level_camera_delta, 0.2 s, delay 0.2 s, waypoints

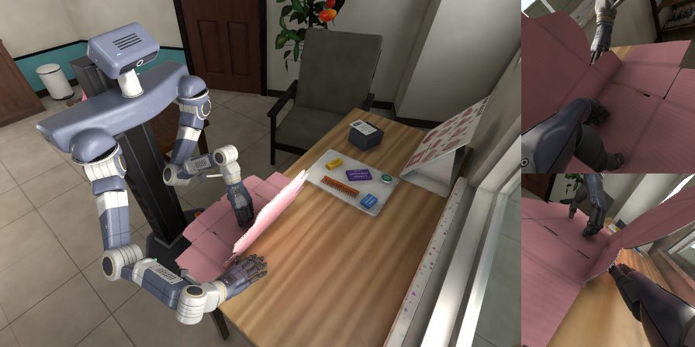R -89 854 364, 14 98 15, 66 -21 72, 30, tips 58 103 75, 27 143 97, 4 153 101, -18 145 98, -40 123 85. L -107 822 618, -1 100 4, -42 -4 91, 68, tips 15 -7 124, 22 -93 126, 4 -86 125, -12 -88 122, -27 -90 109. Base. Camera 1621, -2 70 71, 100 2 0

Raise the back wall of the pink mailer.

R477501523503499497499t499501499i500500500r500500500 L500512503504501503501t500500500i499508500m500492503r500500500l500500500 B500500500
